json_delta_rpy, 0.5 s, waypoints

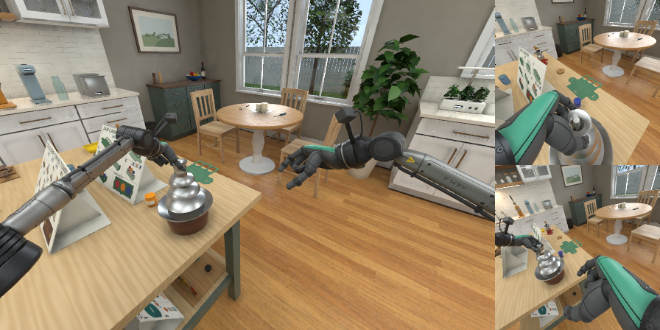R 527 -190 344, 4 72 -69, 100 -6 -1, 42, tips 15 7 124, 15 85 126, 6 44 74, -10 40 66, -21 39 59. L 763 113 268, 17 -49 -85, -93 -37 3, 26, tips 15 -17 124, 16 -72 125, 6 -45 63, -10 -43 56, -22 -42 51. Base. Camera 124 -16 617, 85 -15 -50, -17 -99 1

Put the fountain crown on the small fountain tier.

{"right": {"position": {"x": -0.2, "y": -0.1, "z": 0.1}, "grip": 0.43, "thumb": {"thumb_x": 0.0, "thumb_y": 0.1, "thumb_z": 0.0}, "index": {"index_x": 0.0, "index_y": 0.8, "index_z": 0.0}, "middle": {"middle_x": 0.0, "middle_y": 0.0, "middle_z": 0.1}, "ring": {"ring_x": -0.1, "ring_y": -0.1, "ring_z": -0.4}, "little": {"little_x": 0.3, "little_y": -0.1, "little_z": 0.0}}, "left": {"position": {"x": -0.2, "y": -0.4, "z": -2.5}, "grip": 0.11, "thumb": {"thumb_x": 1.3, "thumb_y": -10.4, "thumb_z": -1.7}, "index": {"index_x": 0.2, "index_y": 10.8, "index_z": -2.5}, "middle": {"middle_x": 0.0, "middle_y": 0.0, "middle_z": -0.1}, "ring": {"ring_x": -0.3, "ring_y": 0.4, "ring_z": -0.5}, "little": {"little_x": 0.6, "little_y": 0.7, "little_z": 0.1}}, "base": {"forward": 0.1, "left": -0.1, "turn_left": 0.0}}
